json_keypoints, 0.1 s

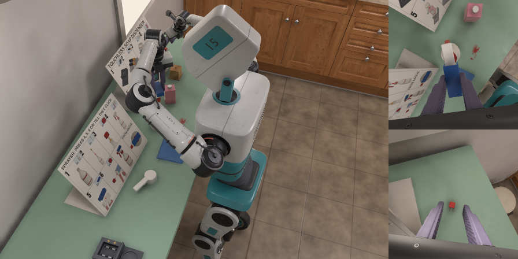R 598 -652 64, 45 -20 -87, -40 -91 0, 44. L 393 -99 275, -4 3 -100, -74 -67 1, 30. Base. Camera -166 994 1457, 22 -61 -76, -93 -37 3
{"right": {"points": [544.2, -628.6, 168.6, 610.9, -623.2, 64.0, 585.2, -681.5, 64.0]}, "left": {"points": [397.8, -102.6, 394.9, 374.8, -115.4, 275.2, 411.7, -82.1, 274.9]}, "base": [0.0, 0.0, 0.000]}

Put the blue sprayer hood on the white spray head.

{"right": {"points": [544.4, -628.5, 168.7, 611.1, -623.2, 64.1, 585.4, -681.4, 64.1]}, "left": {"points": [398.6, -102.5, 387.6, 387.2, -105.1, 267.7, 401.8, -91.3, 267.7]}}
